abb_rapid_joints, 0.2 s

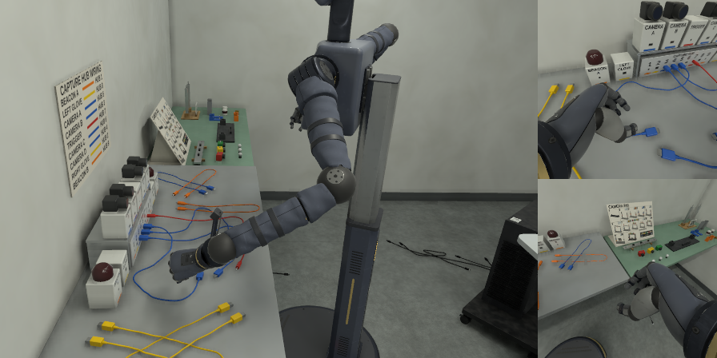R joints 52 119 -111 137 -59 -13 172, 265 -371 240, 19 49 -85, 93 -36 0, 17, tips 15 24 125, 15 70 125, 6 44 74, -10 40 66, -21 39 59. L joints -40 41 29 78 114 -43 -32, 295 538 70, 23 -56 -80, -91 -40 2, 16, tips 14 -25 124, 15 -68 125, 7 -44 74, -10 -40 66, -22 -39 60. Torso joints 908. Base. Camera -221 1397 776, 30 -87 -40, -94 -34 5
T_ROB_R: MoveAbsJ [51.8,119.2,-111.4,136.7,-58.7,-13.0,171.6], vmax, fine, tool0;
T_ROB_R: g_MoveTo 17.5;
T_ROB_R: Set_thumb [15.2,24.2,124.7];
T_ROB_R: Set_index [15.5,69.7,125.5];
T_ROB_R: Set_middle [6.5,43.6,74.0];
T_ROB_R: Set_ring [-10.0,40.2,65.7];
T_ROB_R: Set_little [-21.3,39.1,59.3];
T_ROB_L: MoveAbsJ [-39.7,41.4,29.0,77.7,113.6,-43.1,-32.4], vmax, fine, tool0;
T_ROB_L: g_MoveTo 16.4;
T_ROB_L: Set_thumb [14.4,-24.6,124.0];
T_ROB_L: Set_index [15.0,-68.2,124.9];
T_ROB_L: Set_middle [6.6,-43.8,74.4];
T_ROB_L: Set_ring [-10.0,-40.2,66.2];
T_ROB_L: Set_little [-21.5,-38.6,59.5];
Set_torso [907.9];
Set_base [0.0,0.0,0.0];

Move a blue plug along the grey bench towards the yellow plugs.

T_ROB_R: MoveAbsJ [51.9,119.2,-111.5,136.7,-58.9,-12.9,171.7], vmax, fine, tool0;
T_ROB_R: g_MoveTo 17.3;
T_ROB_R: Set_thumb [15.3,24.2,124.7];
T_ROB_R: Set_index [15.4,69.8,125.4];
T_ROB_R: Set_middle [6.4,43.0,73.3];
T_ROB_R: Set_ring [-10.0,40.2,65.8];
T_ROB_R: Set_little [-20.5,38.3,58.5];
T_ROB_L: MoveAbsJ [-39.1,37.5,29.8,76.0,114.9,-46.6,-39.5], vmax, fine, tool0;
T_ROB_L: Set_thumb [14.5,-24.6,124.0];
T_ROB_L: Set_index [14.8,-68.3,124.8];
T_ROB_L: Set_middle [6.4,-43.2,74.4];
T_ROB_L: Set_ring [-9.5,-40.6,66.5];
T_ROB_L: Set_little [-21.3,-38.6,59.5];
